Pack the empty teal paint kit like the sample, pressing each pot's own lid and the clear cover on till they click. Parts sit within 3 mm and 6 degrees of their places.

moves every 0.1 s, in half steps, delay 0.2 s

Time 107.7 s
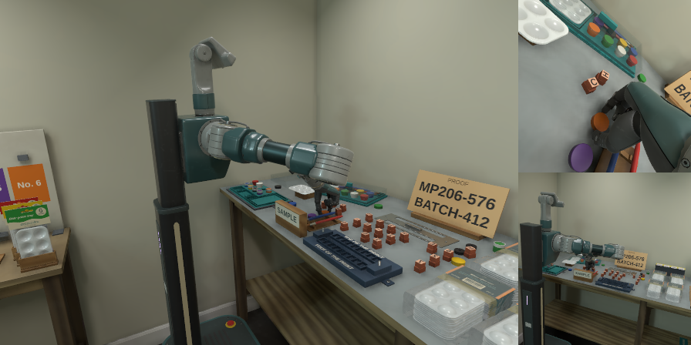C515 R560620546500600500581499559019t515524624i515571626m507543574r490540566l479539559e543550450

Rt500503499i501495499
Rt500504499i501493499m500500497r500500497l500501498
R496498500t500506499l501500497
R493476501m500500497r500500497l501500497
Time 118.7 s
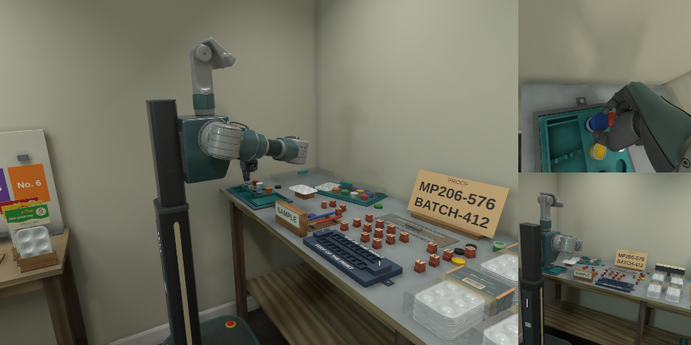C515 R481608638500600499524501597017t515525624i515569626m506544566r490541559l479540554e532561553

R501522498e495530493
R498512499e495522496
R498504499
hold
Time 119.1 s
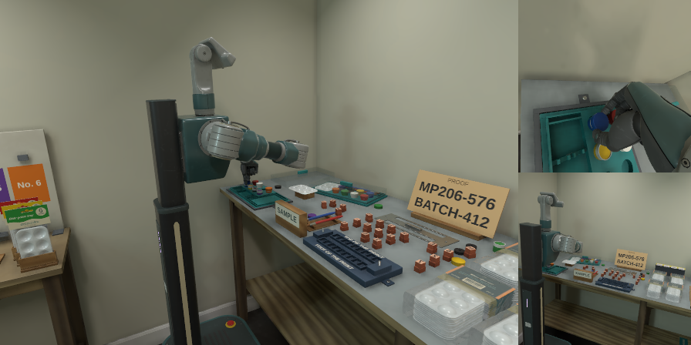C515 R481614638499600500524500597017t515525624i515569626m506544566r490541559l479540554e531566552

hold
Rt500503499i501497499
Rt500499500i500499500
Ri500501500
Rt500499500i500502500
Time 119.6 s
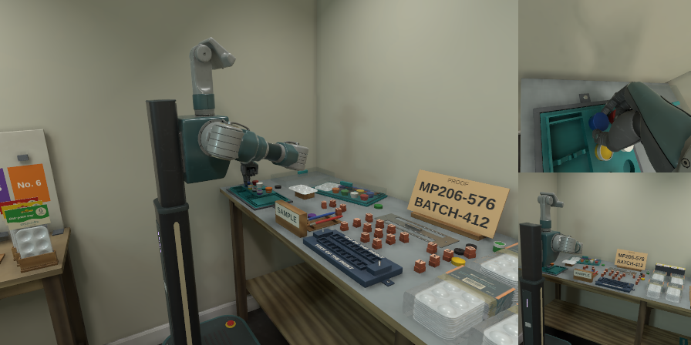C515 R481614638499600500524500597017t515524624i515569626m506544566r490541559l479540554e531566552

Rt500498500i500502500
Rt500497500i500503500
Rt500496500i500504500m500500503r500500502l500500502
Rt500498500m500499505r500499504l500499504
Ri500501500m500500506r500499505
Rm500500505r500499503l501499503
